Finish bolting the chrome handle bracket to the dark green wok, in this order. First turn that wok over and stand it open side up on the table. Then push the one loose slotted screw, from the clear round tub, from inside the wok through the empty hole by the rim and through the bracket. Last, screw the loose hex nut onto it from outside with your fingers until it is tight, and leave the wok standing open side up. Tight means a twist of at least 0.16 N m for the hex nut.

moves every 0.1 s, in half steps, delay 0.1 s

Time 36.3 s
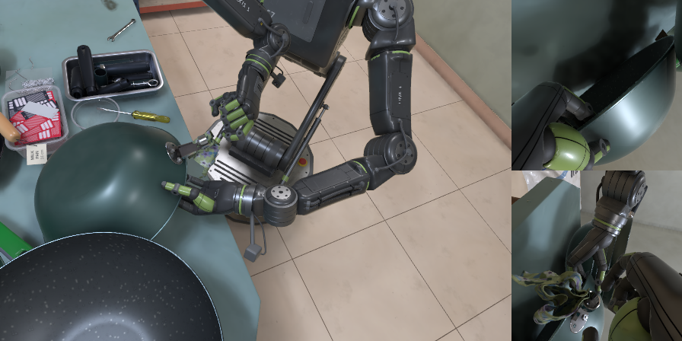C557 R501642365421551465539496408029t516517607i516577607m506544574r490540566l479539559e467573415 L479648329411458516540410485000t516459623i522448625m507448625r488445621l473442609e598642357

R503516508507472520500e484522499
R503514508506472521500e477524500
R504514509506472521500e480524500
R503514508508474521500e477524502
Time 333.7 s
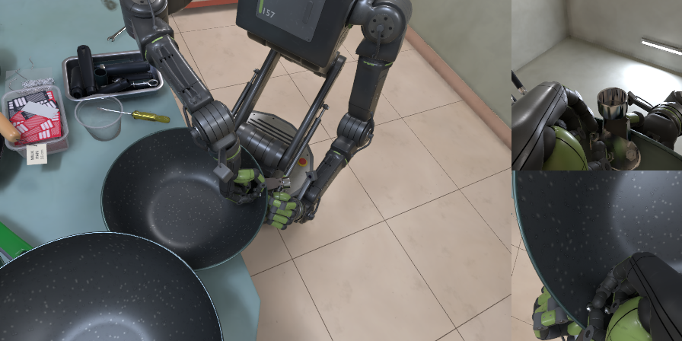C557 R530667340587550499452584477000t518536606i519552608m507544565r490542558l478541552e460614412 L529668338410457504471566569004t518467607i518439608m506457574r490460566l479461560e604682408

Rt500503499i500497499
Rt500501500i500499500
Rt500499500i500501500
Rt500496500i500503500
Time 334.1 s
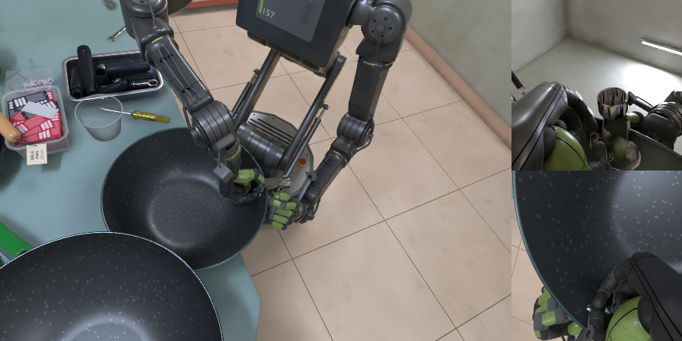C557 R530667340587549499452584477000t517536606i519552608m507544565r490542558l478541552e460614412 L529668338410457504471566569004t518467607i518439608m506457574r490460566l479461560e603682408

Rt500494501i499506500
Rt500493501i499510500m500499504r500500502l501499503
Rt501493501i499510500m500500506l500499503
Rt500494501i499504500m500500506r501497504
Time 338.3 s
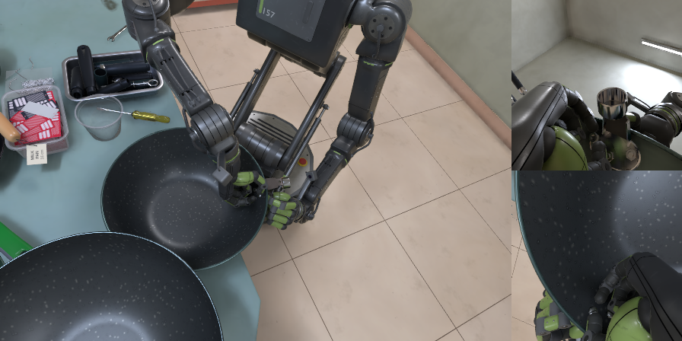C557 R529667339587549499452585477004t517532606i518558608m506543574r490540566l479539559e461614411 L529668338410457504471566569004t518467607i518439608m506457574r490460566l479461560e603682408

Ri501495500
Ri501495500
Rt500503499i500499499
Rt500504498i500499498m500500497r500500498l500500498
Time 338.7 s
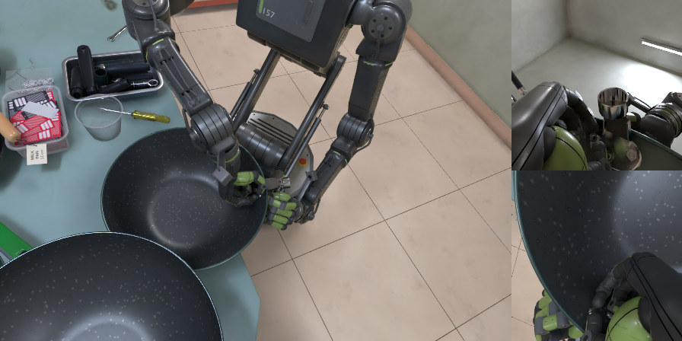C557 R529667339587549499452584477002t518532607i519553608m506543574r490540566l479539559e461615411 L529668338410457504471566569004t518467607i518439608m506457574r490460566l479461560e603682407

Rr500500497l501500497 L498498501
Rm500500497r500500497
Rm500500497r500500497l501500497 L497498500
hold
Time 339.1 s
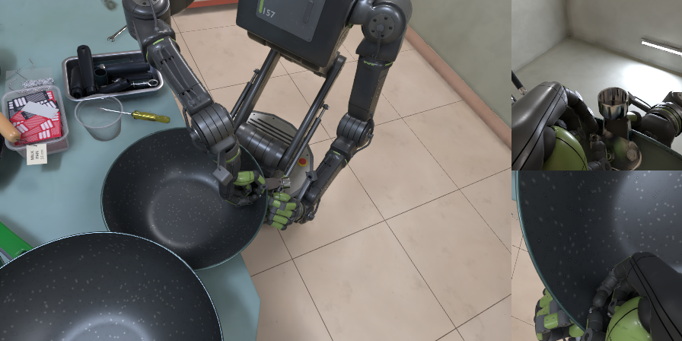C557 R530667339587549499452585477000t518534606i519555608m506543571r490540563l479539557e461614411 L528668338410457504471566569004t518467607i518439608m506457574r490460566l479461560e603682407

R500500500t500501499m500500497r500501498l500501498 L499498498
hold
hold
R500498503m500501499r499501499l500501499 L498496501
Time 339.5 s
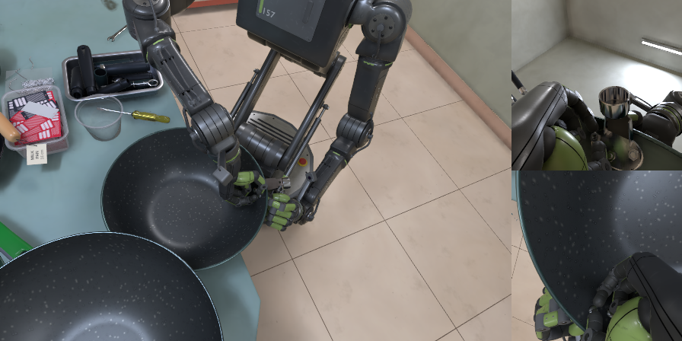C557 R530667339587549499452585477001t517534606i519555608m506544568r491540560l479540554e461614411 L528668337410457504471566569004t518467607i518439608m506457574r490460566l479461560e603682407

hold
hold
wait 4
L500500503
hold
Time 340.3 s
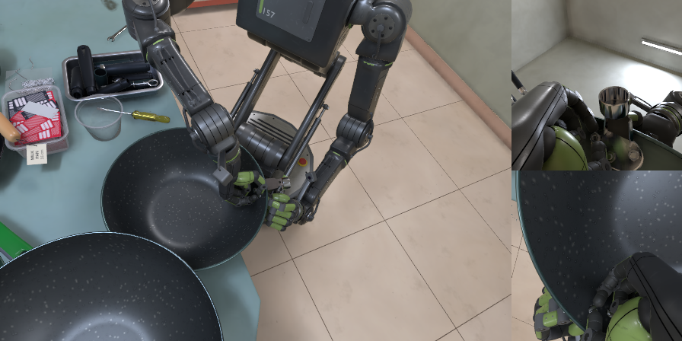C557 R530667339587549499452585477001t518534606i519555608m506544567r490541560l479541554e461614411 L528668337410457504471566569004t518467607i518439608m506457574r490460566l479461560e603682407

hold
hold
Lt500496500i500505500
hold
Lt500496500i501505500
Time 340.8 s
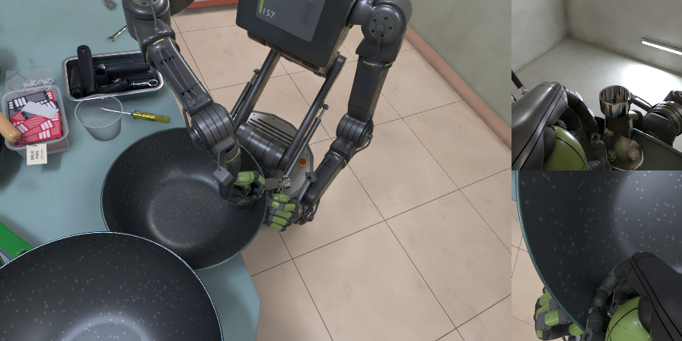C557 R530667339587549499452585477001t518534606i519555608m506544567r490541560l479541554e461614411 L528668337410457504471566569001t518465607i518441608m506457574r490460566l479461560e603682407

Lt500501499i500501499
R501498502 Lt501499498i501503498m500500498r500500498l500499498
Lm500500497r500500497l501500497
Lt500497499m500500497l501500497
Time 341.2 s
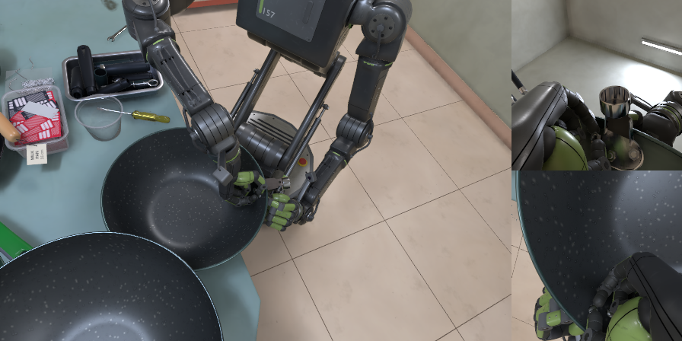C557 R530667339587549499452585477001t518534606i519555608m506544567r490541560l479541554e461614411 L528668337410457504471566569000t518465606i519443608m506457573r490460565l479461559e603682407

Li500503499m500500497r500500497l500500497
Lm500500497r500500497
Lm500500497l500499498
Lr500499498
Lm500499498l500499499
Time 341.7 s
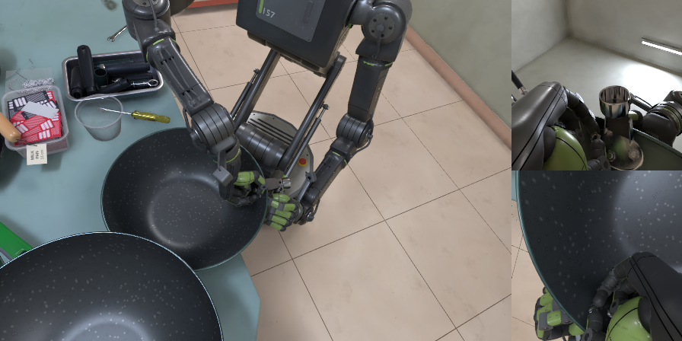C557 R530667339587549499452585477001t518534606i519555608m506544567r490541560l479541554e461614411 L528668337410457504471566569000t517465606i518443608m507457567r490459560l479460554e603682407

hold
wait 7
Lt500499499i500501499m500500501r500500501l500500501
Lt500502500i500496500m500500502r500500502l500500502
Lt500503500i500495500m500500503r500500503
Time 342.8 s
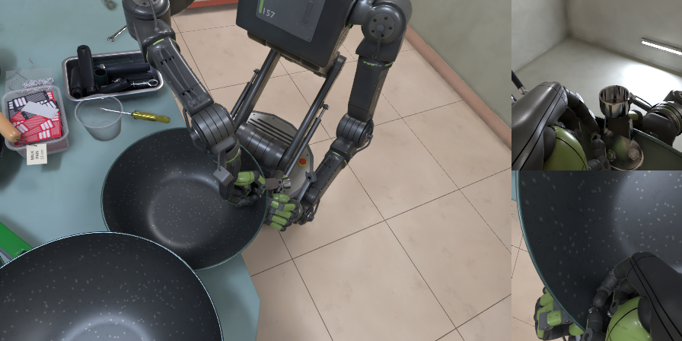C557 R530667339587549499452585477001t518534606i519555608m506544567r490541560l479541554e461614411 L528668337410457504471566569001t517465606i518442608m507456567r490459560l478460555e603682407

Lt501502500m500500503l500500502
Lm500500503r500500502
Lr500501502l501501502
Lt501500500i500501500m500500502
Lt501499500i500503500r500500502
Lt500496499i500506499l500500501
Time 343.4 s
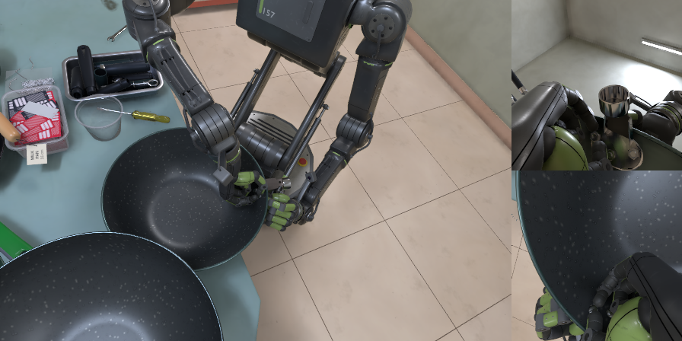C557 R530667339587549499452585477001t518534606i519555608m506544567r490541560l479541554e461614411 L528668337410457504471566569005t519467606i518438608m507456572r491460564l479461558e603682407

Lt500494499i501508499
Lt499495499m500500501
Lt499496499i501505498
L500498503t498496499l500500501
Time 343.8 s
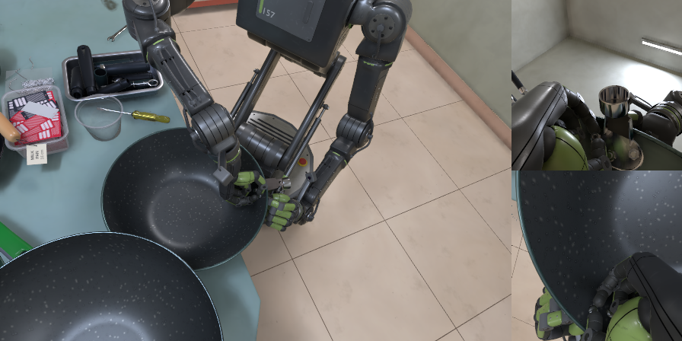C557 R530667339587549499452585477001t518534606i519555608m506544567r490541560l479541554e461614411 L528668337410457504471566569000t518464606i519443608m507456573r491459565l479460559e603682407

Lt498496498i502505497r500500501
Lt497495498i503505498
Lt497494498i503505498
Lt497494498i502506498
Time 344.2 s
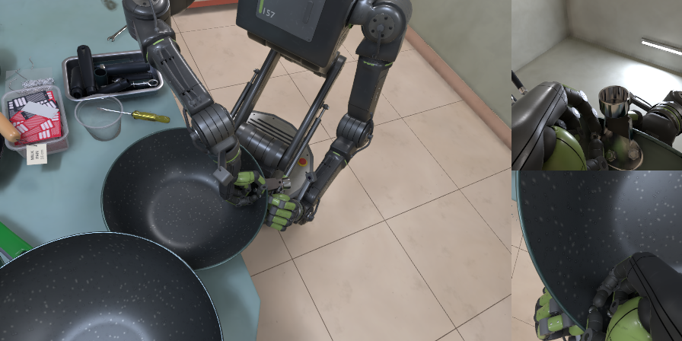C557 R530667339587549499452585477001t518534606i519555608m506544567r490541560l479541554e461614411 L528668337410457504471566569000t515463606i522443608m507456573r491459566l479461560e603682407

Li501506498
Lt499494499
Lt498499500i502501499
Lt496502500i503498499
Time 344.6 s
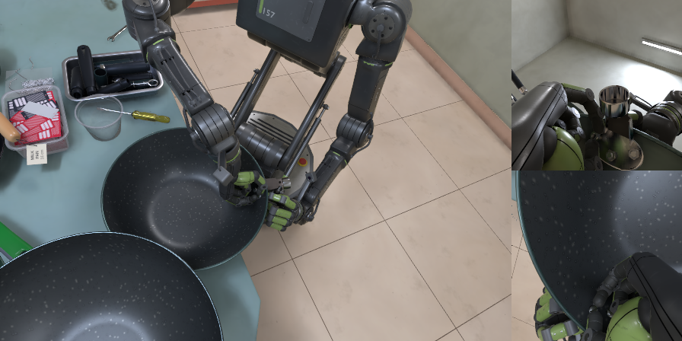C557 R530667339587549499452585477001t518534606i519555608m506544567r490541560l478541554e461614411 L528668337410457504471566569000t510461606i525445609m507456573r491459566l479461560e603682407

Lt496503500i503497499m500499501
Lt499504500i501496500
Lt505504500i497495500
Lt510504500i492496500
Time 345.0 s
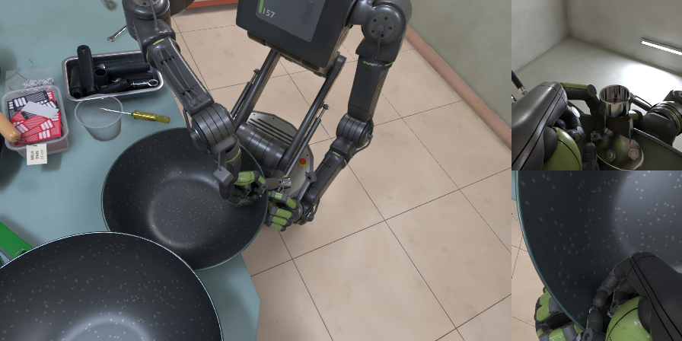C557 R530667339587549499452584477001t517534606i519555608m506544567r490541560l479541554e461614411 L528668337410457504471566569001t507464606i527442608m507455574r491459566l479461560e603682407

Lt510503500i491497500
Lt506500500i494501500
Lt502497499i498504499
Lt501494499i501507499
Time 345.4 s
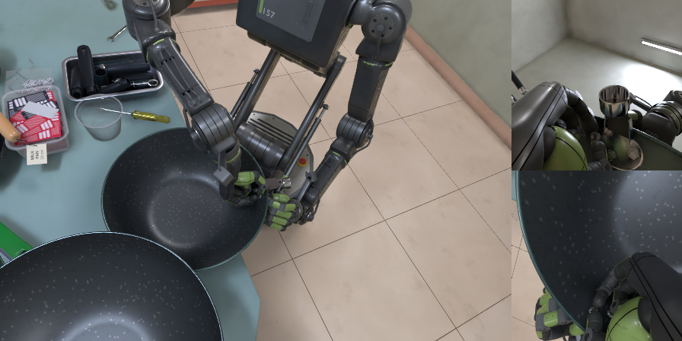C557 R530667339587549499452585477001t517534606i519555608m506544567r490541560l479541554e461614411 L528668337410457504471566569005t518467606i518439608m507455574r491459566l479461560e603682407

Lt500494499i501507499
hold
Lt499496499
Li501504498
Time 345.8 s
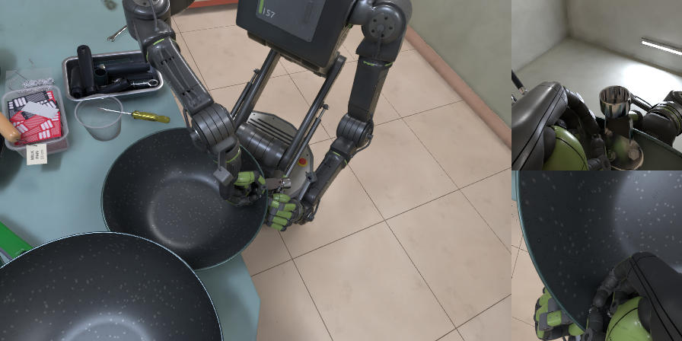C557 R530667339587549499452584477001t517534606i519555608m506544567r490541560l479541554e461614411 L528668337410457504471566569000t518464606i518443608m507455574r491459566l479461560e603682407

Lt498496498i502505498
hold
Lt498496499i502505498
Li502505498
